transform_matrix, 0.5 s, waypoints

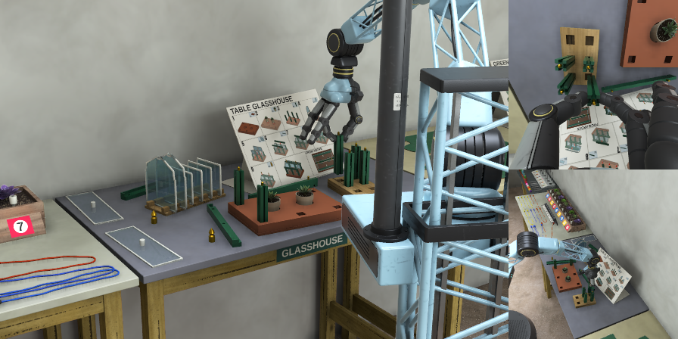R 782 89 173, 0 4 -100, -27 96 4, 14, tips 0 -19 174, 30 107 170, 0 17 177, -30 103 173. Base. Camera -1418 648 792, 94 -13 -31, -14 -99 -1
matrix: -0.963 -0.269 -0.003 0.782 -0.269 0.962 0.040 0.089 -0.008 0.040 -0.999 0.173; gripper: 0.014; thumb: 0.000 -0.019 0.174; index: 0.030 0.107 0.170; middle: 0.000 0.017 0.177; ring: -0.030 0.103 0.173
base: 0.000 0.000 0.000

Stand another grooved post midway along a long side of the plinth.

matrix: -0.963 -0.270 -0.005 0.720 -0.270 0.962 0.039 0.179 -0.005 0.039 -0.999 0.208; gripper: 0.000; thumb: 0.000 0.011 0.158; index: 0.030 0.100 0.174; middle: 0.000 -0.028 0.148; ring: -0.030 0.095 0.176
